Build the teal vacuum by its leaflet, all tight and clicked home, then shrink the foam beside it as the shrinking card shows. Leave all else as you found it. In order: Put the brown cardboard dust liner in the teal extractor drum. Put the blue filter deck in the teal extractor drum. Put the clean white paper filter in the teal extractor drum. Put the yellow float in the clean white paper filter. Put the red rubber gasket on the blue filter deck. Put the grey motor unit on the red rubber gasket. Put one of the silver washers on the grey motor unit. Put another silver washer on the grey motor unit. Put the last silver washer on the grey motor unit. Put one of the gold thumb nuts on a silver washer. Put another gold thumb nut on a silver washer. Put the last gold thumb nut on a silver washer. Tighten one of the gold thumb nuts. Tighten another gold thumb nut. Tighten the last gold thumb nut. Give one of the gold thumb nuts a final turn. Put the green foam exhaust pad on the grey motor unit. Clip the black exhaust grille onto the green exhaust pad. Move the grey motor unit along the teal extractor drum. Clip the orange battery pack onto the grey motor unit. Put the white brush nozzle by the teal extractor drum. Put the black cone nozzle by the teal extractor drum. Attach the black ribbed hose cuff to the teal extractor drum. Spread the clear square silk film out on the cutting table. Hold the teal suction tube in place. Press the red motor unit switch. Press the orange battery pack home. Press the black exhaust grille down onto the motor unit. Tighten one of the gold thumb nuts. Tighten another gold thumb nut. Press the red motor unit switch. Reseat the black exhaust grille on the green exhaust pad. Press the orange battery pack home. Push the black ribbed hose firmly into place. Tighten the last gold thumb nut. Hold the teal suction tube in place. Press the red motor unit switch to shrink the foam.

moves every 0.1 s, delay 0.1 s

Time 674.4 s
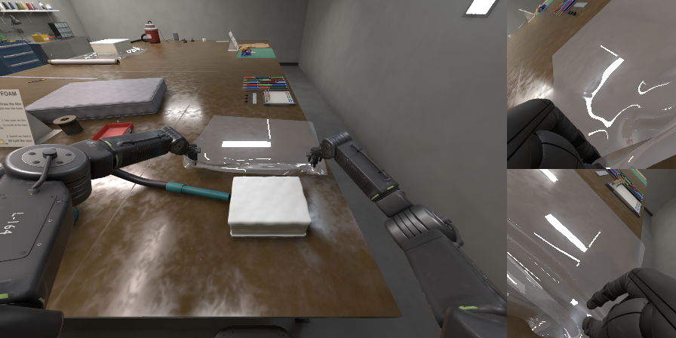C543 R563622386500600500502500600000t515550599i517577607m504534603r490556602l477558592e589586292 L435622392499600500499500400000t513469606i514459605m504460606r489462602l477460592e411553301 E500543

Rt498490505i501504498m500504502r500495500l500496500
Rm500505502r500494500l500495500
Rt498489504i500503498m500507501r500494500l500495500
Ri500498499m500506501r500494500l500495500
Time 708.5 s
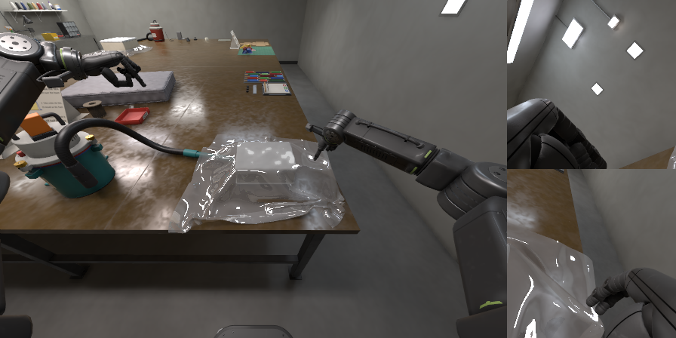C543 R564602381485598509554500584064t513501605i520577605m506577605r492534556l482533550e600557293 L422537376555577534435564460000t518463568i515460604m505463562r491466556l481467550e391544285 E500543

L501499497
L502499497
hold
hold
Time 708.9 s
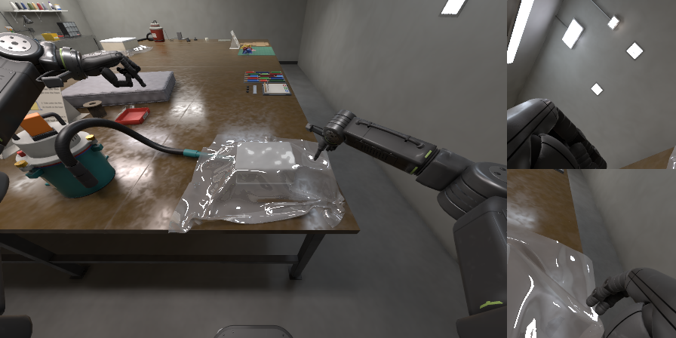C543 R564602381485598509554500584064t513501605i520577605m506577605r492534556l482533550e600557293 L422537376555577534435564460000t518463568i515460604m505463562r491466556l481467550e391544285 E500543

hold
B501501501
B504506504
B509515510
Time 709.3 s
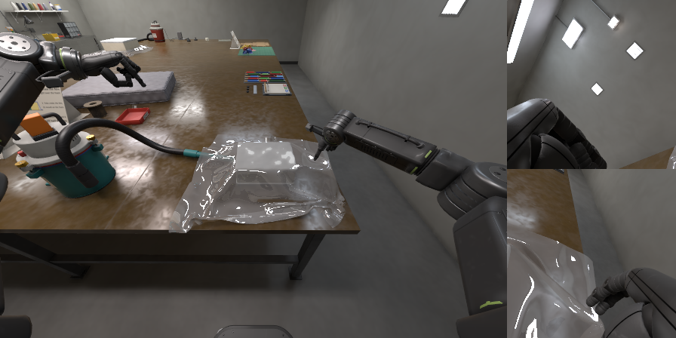C543 R564602382485598510554500584064t513501605i520577605m506577605r492534556l482533550e600557293 L422536375555577534435564460000t518463568i515460604m505463562r491466556l481467550e391544285 E500543

B514524516
B519533522
L494502500 B523541527
B527547531
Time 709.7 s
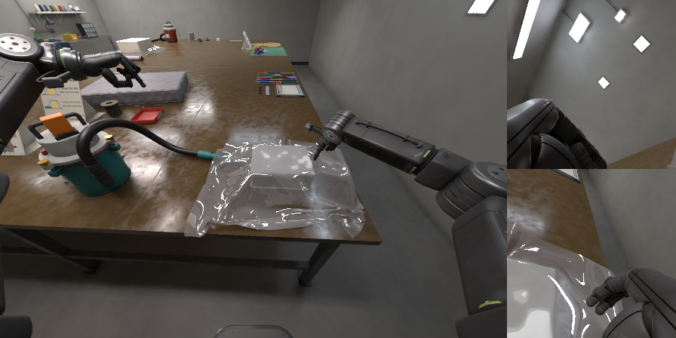C543 R563602382485598509554500584064t513501605i520577605m506577605r492534556l482533550e601557291 L422537376555577534435564460000t518463568i515460604m505463562r491466556l481467550e393544285 E500543

B529552534
B531555536
B532557538
B533558539
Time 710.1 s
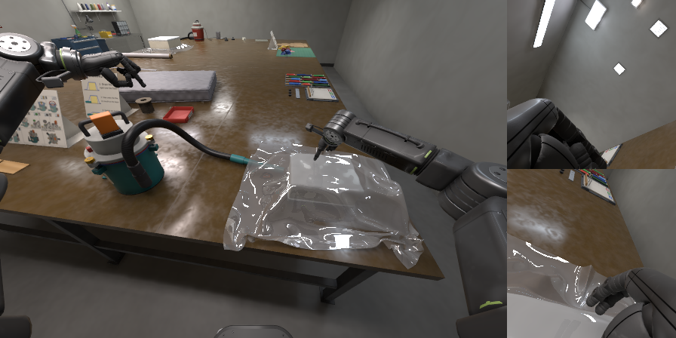C543 R564602381485598509554500584064t513501605i520577605m506577605r492534556l482533550e604557289 L422537375555577534435564460000t518463568i515460604m505463562r491466556l481467550e395544284 E500543

B532557538
B530554535
B528549532
B525543529
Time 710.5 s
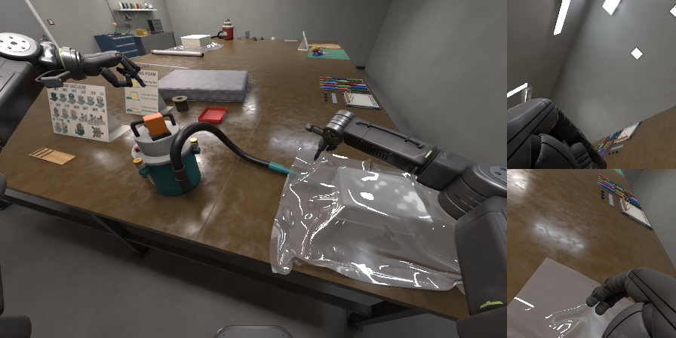C543 R564602381486599509554500584064t513501605i520577605m506577605r492534556l482533550e604557289 L422537375555577534435564460000t518463568i515460604m505463562r491466556l481467550e395544283 E500543

B520536524
B516528518
B511519513
B506509507
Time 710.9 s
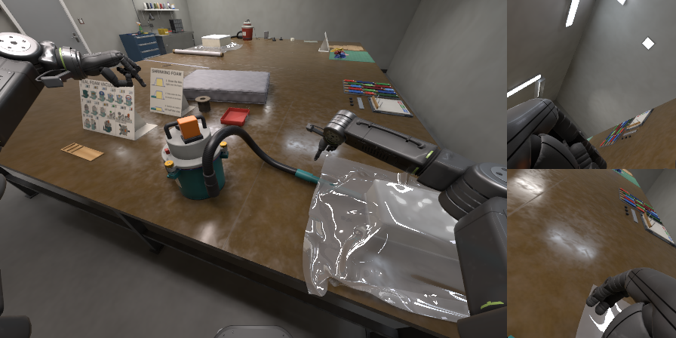C543 R565601381486599509554500584064t513501605i520577605m506577605r492534556l482533550e603557291 L423537375555576534435564460000t518463568i515460604m505463562r491466556l481467550e393544284 E500543

hold
hold
hold
hold
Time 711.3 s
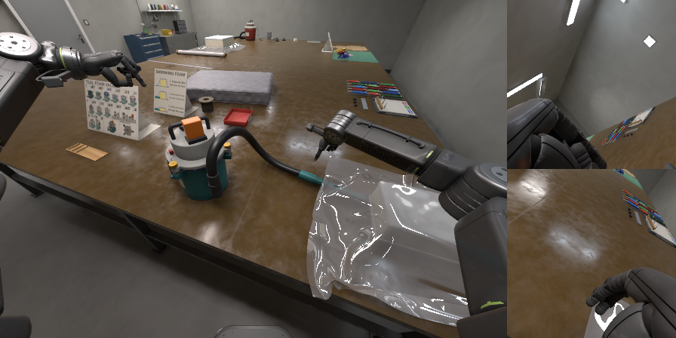C543 R564602381485598509554500584064t513501605i520577605m506577605r492534556l482533550e600557293 L422536375555577534435564460000t518463568i515460604m505463562r491466556l481467550e390544285 E500543

hold
hold
hold
hold
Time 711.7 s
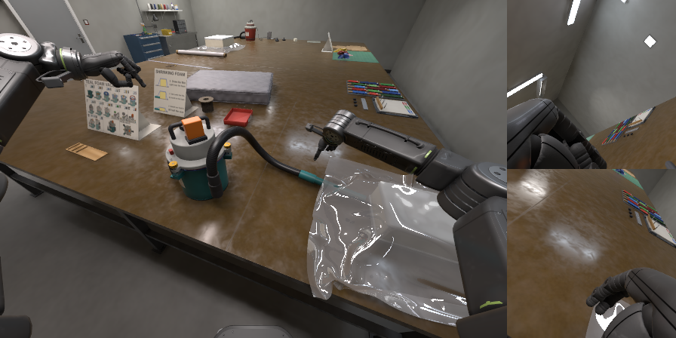C543 R564602381485598509554500584064t513501605i520577605m506577605r492534556l482533550e600557293 L422537375555577534435564460000t518463568i515460604m505463562r491466556l481467550e391544285 E500543

R501522498 L501520498
R499545499 L500542498
R498562499 L499558498
R498563500 L498562498500499500500
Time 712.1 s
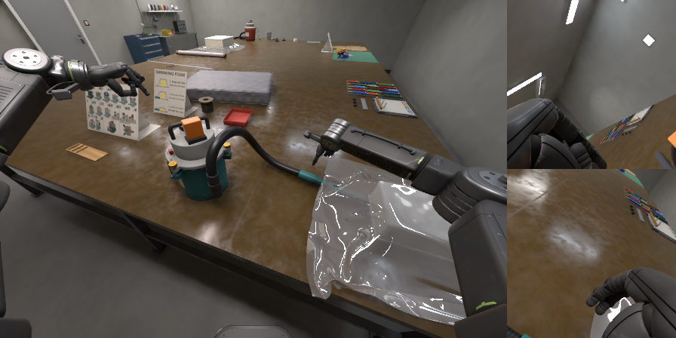C543 R564611382485598509554500584064t513501605i520577605m506577605r492534556l482533550e599560293 L422545375555577534435564460000t518463568i515460604m505463562r491466556l481467550e389548284 E500543

R499545499e493518501 L499562498
L499561497e498534495
L500558497
L500552497
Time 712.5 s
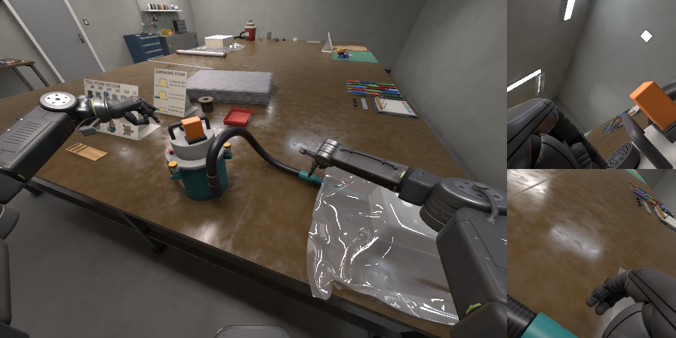C543 R563625381485598509554500584064t513501605i520577605m506577605r492534556l482533550e597567293 L422567375555576534435564459000t518463568i515460604m505463562r491466556l481467550e386559280 E500543

L500535498
L501518498
hold
R501499498
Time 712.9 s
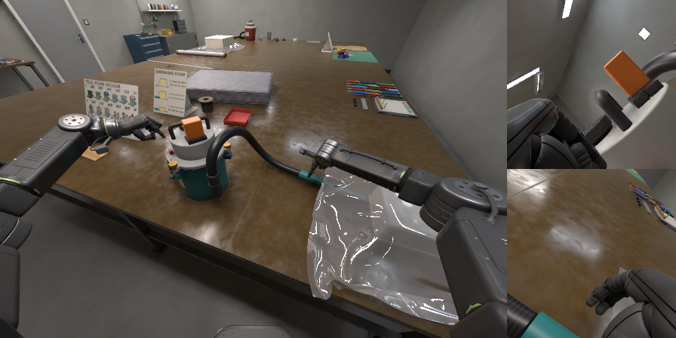C543 R563625382485598509554500584064t513501605i520577605m506577605r492534556l482533550e597567293 L421578375555576534435564459000t518463568i515460604m505463562r491466556l481467550e387566279 E500543

hold
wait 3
L501499500
hold
hold
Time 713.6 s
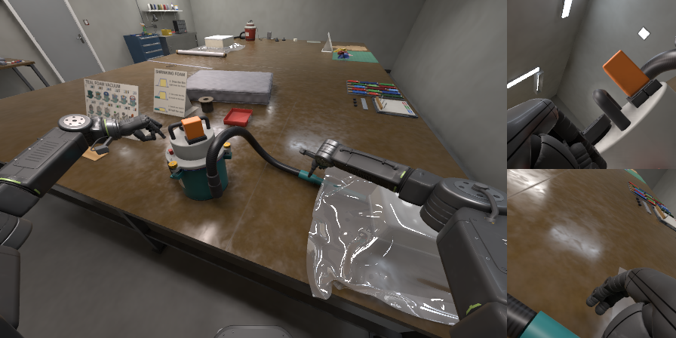C543 R563625381485598509554500584064t513501605i520577605m506577605r492534556l482533550e597567293 L422578375554577534435564459000t518463568i515460604m505463562r491466556l481467550e387566279 E500543

hold
hold
R499511497500497500500
R498522496500495499500
R499526496500495500500
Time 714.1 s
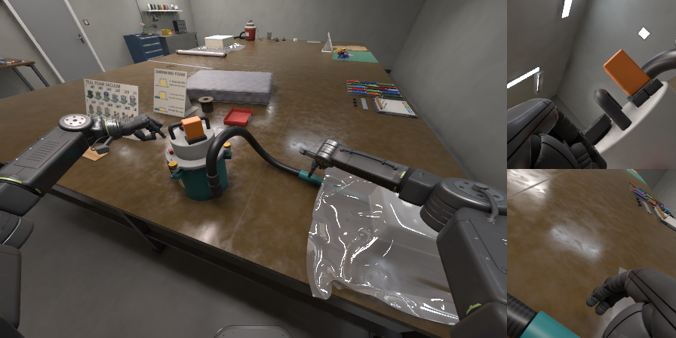C543 R563627381485598509553500585064t513501605i520577605m506577605r492534556l482533550e597569293 L422578375554577534435564459000t518463568i515460604m505463562r491466556l481467550e387566279 E500543

R499523497
R500520498
R500518499
R501513499
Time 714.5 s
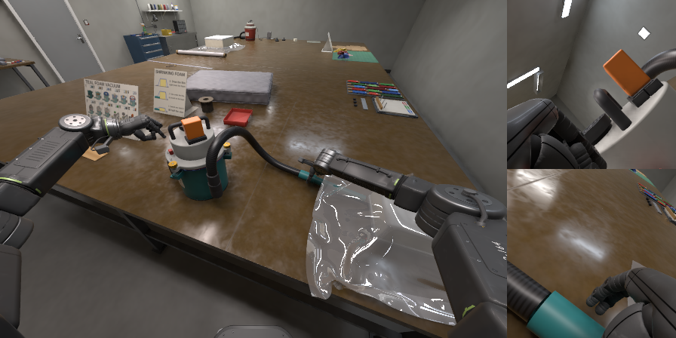C543 R563634381485598508550500587064t513501605i520577605m506577605r492534556l482533550e596572293 L422578375554577534435564459000t518463568i515460604m505463562r491466556l481467550e387566279 E500543

L500499499
hold
hold
hold
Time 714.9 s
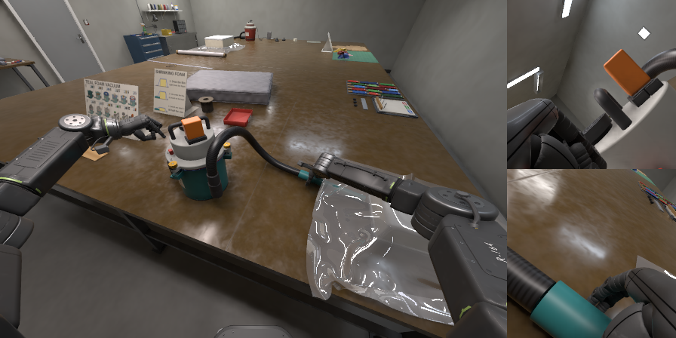C543 R563638381485598508550500587064t513501605i520577605m506577605r492534556l482533550e596573293 L421578375554577534435564459000t518463568i515460604m505463562r491466556l481467550e387566279 E500543

hold
Rt500504500i500496500m499495500
hold
Ri500496500m500495500
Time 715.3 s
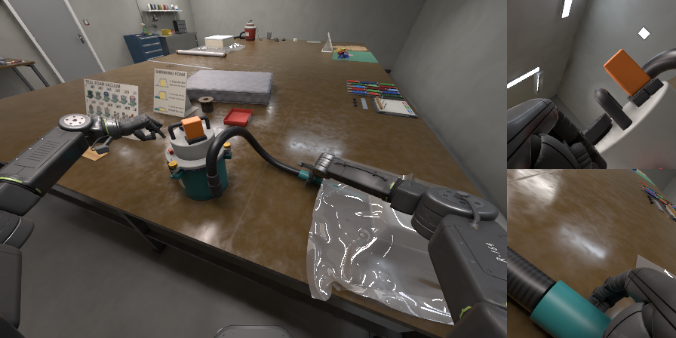C543 R563638381485598508550500587063t513502605i520577605m506577605r492534556l482533550e596573293 L421578375554577534435564459000t518463568i515460604m505463562r491466556l481467550e387566279 E500543

Rt500504500i500495500m500495500
Rm500495500
Rt500504500i500495500m500495500
Rt500503500i500495500m500495500
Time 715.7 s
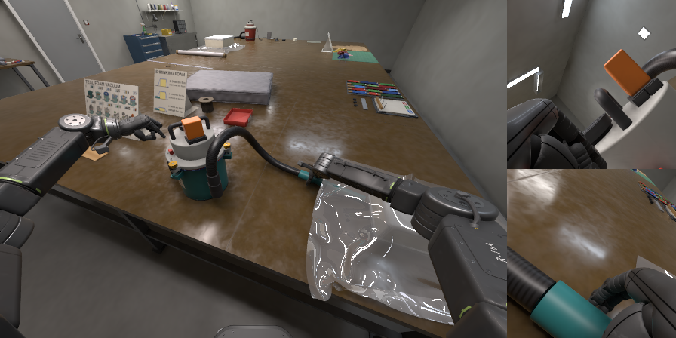C543 R563638381485598509550500587050t513507605i520570605m505569606r492534556l482533550e596573293 L421578375554577534435564459000t518463568i515460604m505463562r491466556l481467550e387566279 E500543

Rt500504500i500495500m500495500
Ri500495500m500495500
Rt500504500i500495500m500495500
Rt500504500i500495500m500494500
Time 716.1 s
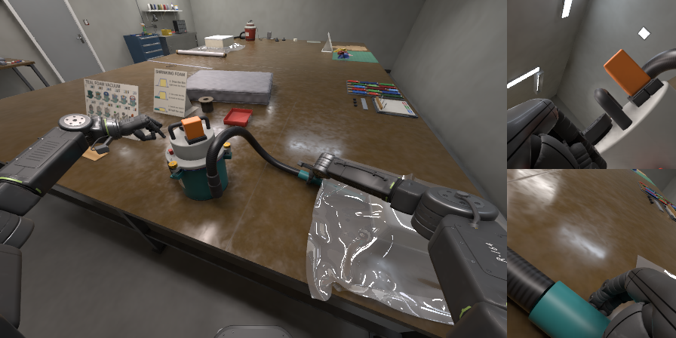C543 R563638381485598509550500587042t513510605i520565605m505564606r492534556l482533550e596573293 L421578375554577534435564459000t518463568i515460604m505463562r491466556l481467550e387566279 E500543

Rt500504500i500494500m500494500
Rt500500499i500499500m500494500
Rt500510499i500495499m500495498
Rt502527494i499487497m500489495r500500498l500500498
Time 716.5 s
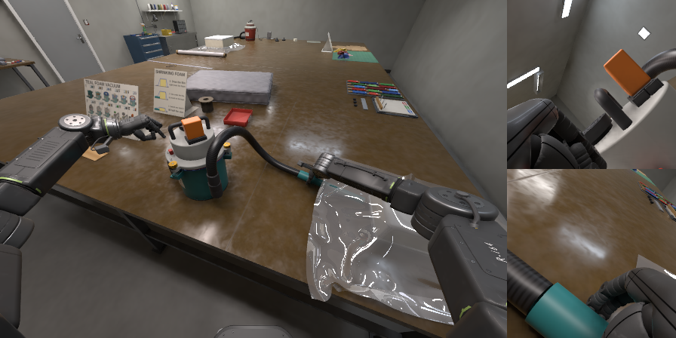C543 R563638381485598508550500587036t513511605i520561606m505558606r492534556l482533550e596573293 L421578375554577534435564459000t518463568i515460604m505463562r491466556l481467550e387566279 E500543

Rt503540486i498481494m499483491l501500498
Rt504542483i498479493m499481491r500500497
Rt504541483m499480491l501500498
Ri497479493r500500498
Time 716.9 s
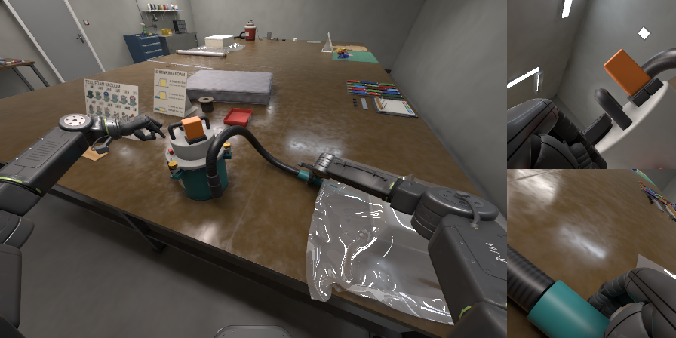C543 R563638381485598508550500587030t513516604i520559605m505557605r492534553l482533549e596573293 L421578375554577534435564459000t518463568i515460604m505463562r491466556l481467550e387566279 E500543

Rr500500498l500500498
Rr500500498l500500498
Rt503539483i498478493m499479491r500500498
hold
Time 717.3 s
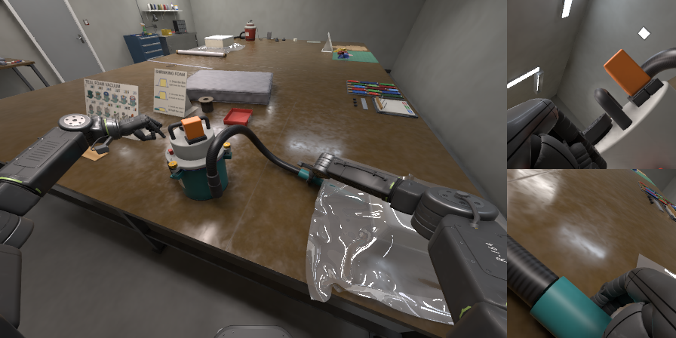C543 R563638381485599508550500587027t514518604i519559605m505556605r492534550l482533546e596573293 L421578375554577534435564459000t518463568i515460604m505463562r491466556l481467550e387566279 E500543

R501498497501501500500t503539483r500501498l500501498
R505498494501506500500
R509497490501510500500t503540482i497478492m496479490
R511498489r499501499l500501499
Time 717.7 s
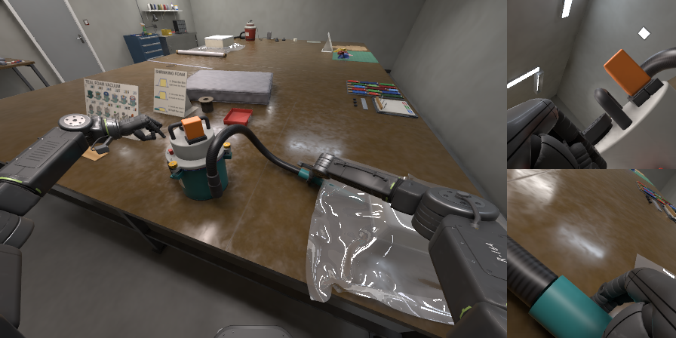C543 R564637380486599510553499585025t514518604i520557605m508555605r492536548l482534544e597573292 L421578375554577534435564459000t518463568i515460604m505463562r491466556l481467550e387566279 E500543

R510499490500505500500
R510500492
R509500493e505496497
hold
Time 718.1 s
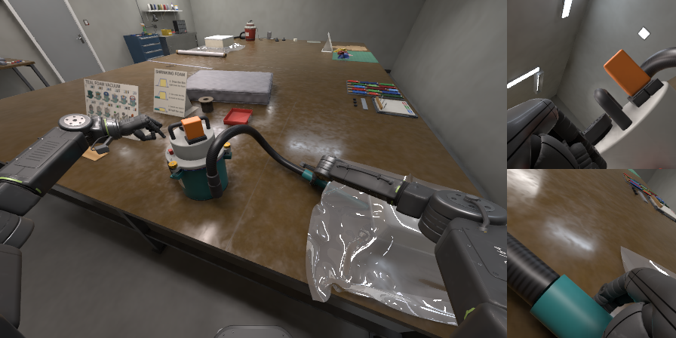C543 R566637377486599510558499581024t515518604i519556605m507554605r491537547l482535543e598573291 L421578375554577534435564459000t518463568i515460604m505463562r491466556l481467550e387566279 E500543

R503499497
hold
hold
hold
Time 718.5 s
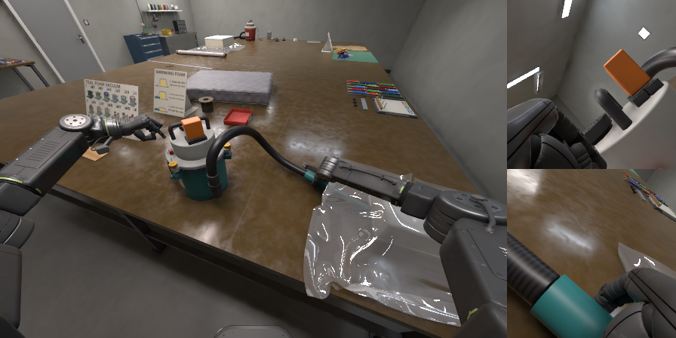C543 R568638376487599510558499581024t515518604i519556605m507554605r491537547l482535543e600572290 L421578375554577534435564459000t518463568i515460604m505463562r491466556l481467550e387566279 E500543

hold
hold
hold
hold
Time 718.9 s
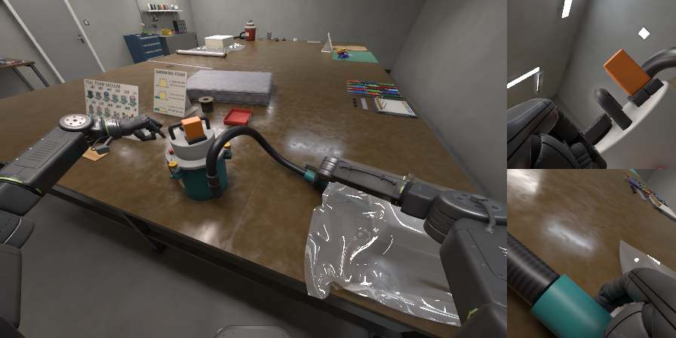C543 R568638376487599510558500581024t515518604i519556605m507554605r491537547l482535543e600572290 L421578375554577534435564459000t518463568i515460604m505463562r491466556l481467550e387566279 E500543

hold
hold
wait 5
L503509496500499500500
L504519494500498500500
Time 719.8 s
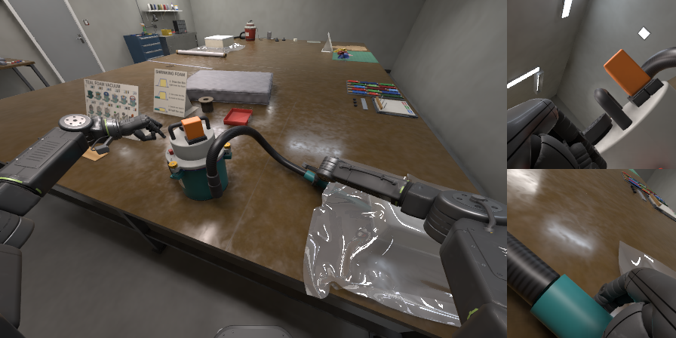C543 R568638376487599510558500581024t515518604i519556605m507554605r491537547l482535543e600572290 L422579375554577534435564459000t518463568i515460604m505463562r491466556l481467550e387566279 E500543

L505525492500497500500e497517490
L505525491500497500500e498519490
L505520491e498515490
R500499499501500501500 L506514491e498510493
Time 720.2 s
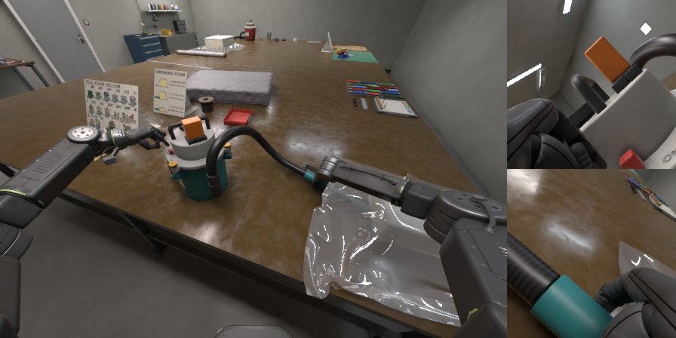C543 R568638376487599510558500581024t515518604i519556605m507554605r491537547l482535543e600573290 L423587373553577536437564457000t518463568i515460604m505463562r491466556l481467550e386571276 E500543

L507508490
L507503490
R501499498 L507500489
L507499489
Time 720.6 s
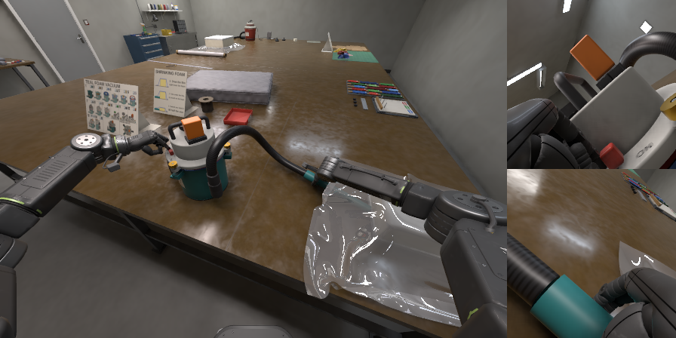C543 R568637376486598511558499581024t514518604i519556605m507554605r491537547l482535543e600572290 L425590370553577536437564457000t518463568i515460605m505463562r491466556l481467550e384573273 E500543

L507499489
R501499499 L507499489
hold
hold
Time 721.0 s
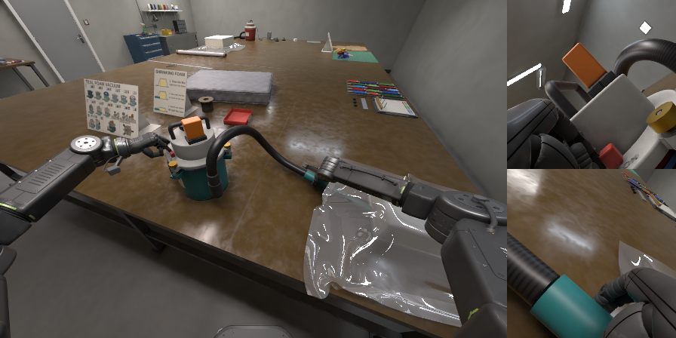C543 R568637376486598511558499581024t515518604i519556605m507554605r491537547l482535543e600572290 L427590367553577536437564457000t518463568i514459605m505463562r491466556l481467550e382573270 E500543

Li500501500
hold
Li500502499
Li500503499
hold
L501498499i500503499
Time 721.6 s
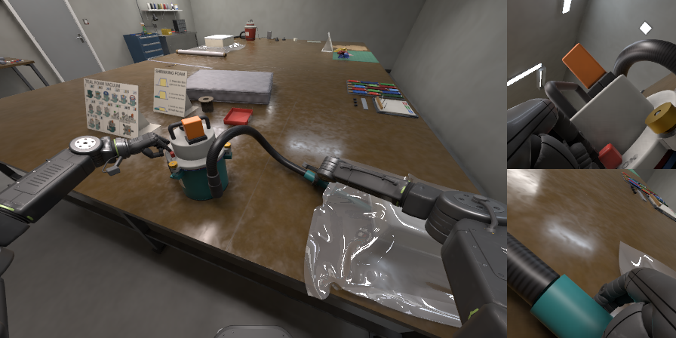C543 R568637376486598511558499581024t515518604i519556605m507554605r491537547l482535543e601572289 L427590367553577536437564457000t518463568i514458605m505463562r491466556l481467550e382573269 E500543

L498496504
L496490508
L494481509i500503499
L494474509i500499500
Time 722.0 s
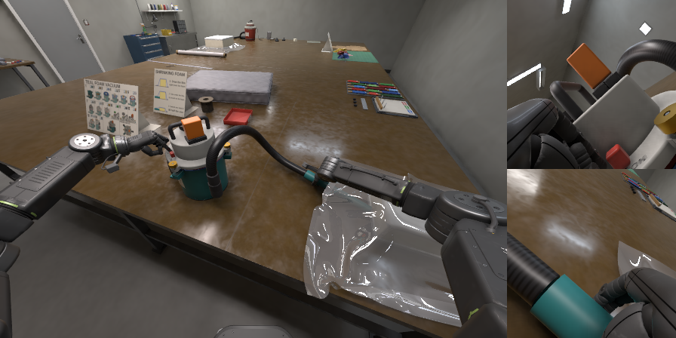C543 R568637376486598511558499581024t515518604i519556605m507554605r491537547l482535543e600572290 L425587370553577536437564457000t518463568i515461604m505463562r491466556l481467550e383572272 E500543

L494470508
L496475506
hold
hold
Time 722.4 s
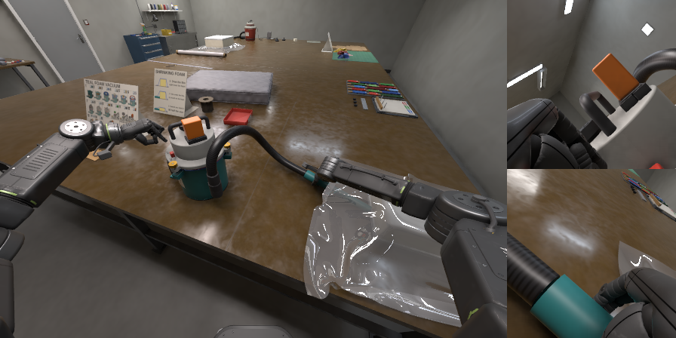C543 R568637376486598511558499581024t515518604i519556605m507554605r491537547l482535543e600572290 L424579372553577536437564457000t518463568i515462604m505463562r491466556l481467550e384569274 E500543

Li500499501
hold
hold
Li499498501
